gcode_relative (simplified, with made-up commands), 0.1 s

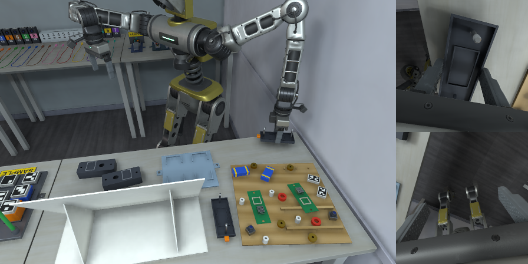R 391 -99 310, 0 0 -100, 0 -100 0, 110. L -8 514 45, 0 0 -100, 83 56 0, 58. Base. Camera 846 843 772, -57 -53 -63, -67 74 -2

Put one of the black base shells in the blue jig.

T2 G91 G1 X13.2 Y-6.6 Z0.4 A-0.4 B-0.1 C-10.0 S45.0
